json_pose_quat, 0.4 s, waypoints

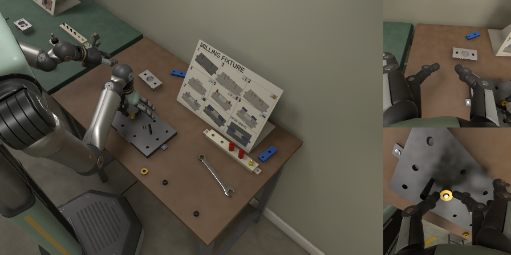R 413 60 53, -1 -1 -100, 84 -55 0, 24, tips 0 -23 145, 23 90 138, 0 18 146, -23 90 138. L 450 289 174, 76 14 -64, 18 -98 -1, 30, tips 0 25 145, 23 -100 131, 0 -23 147, -23 -100 131. Base. Camera 138 -819 1158, 33 49 -81, 83 -55 0
{"right": {"position": [0.413, 0.060, 0.053], "rotation": [0.004, 0.880, 0.476, -0.006], "gripper": 0.024, "thumb": [0.000, -0.023, 0.145], "index": [0.023, 0.090, 0.138], "middle": [0.000, 0.018, 0.146], "ring": [-0.023, 0.090, 0.138]}, "left": {"position": [0.450, 0.289, 0.174], "rotation": [0.042, -0.901, -0.080, -0.424], "gripper": 0.030, "thumb": [0.000, 0.025, 0.145], "index": [0.023, -0.100, 0.131], "middle": [0.000, -0.023, 0.147], "ring": [-0.023, -0.100, 0.131]}, "base": [0.000, 0.000, 0.000]}

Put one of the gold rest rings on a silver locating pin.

{"right": {"position": [0.413, 0.060, 0.040], "rotation": [0.004, 0.880, 0.476, -0.005], "gripper": 0.009, "thumb": [0.000, -0.021, 0.144], "middle": [0.000, 0.016, 0.146]}, "left": {"index": [0.023, -0.104, 0.128], "middle": [0.000, -0.023, 0.146], "ring": [-0.023, -0.104, 0.128]}}
